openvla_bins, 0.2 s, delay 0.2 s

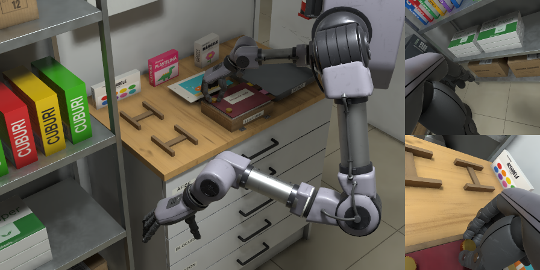R 41 -131 2143, 0 80 60, -100 -5 8, 14, tips 15 30 124, 22 60 126, 5 60 126, -12 42 57, -27 39 52. L -71 237 1467, 0 80 59, 98 11 -15, 96, tips 15 12 123, 26 -105 124, 5 -106 125, -16 -106 122, -40 -102 103. Base. Camera 1239, 0 -81 -59

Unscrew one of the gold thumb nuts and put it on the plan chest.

128 128 128 128 61 78 1 128 128 128 128 128 128 128 128 128 128 128 128 128 128 128 128 128 128 128 128 128 255 128 128 128 128 128 128 128 128 128 128 128 128 128 128 128 128 128 128
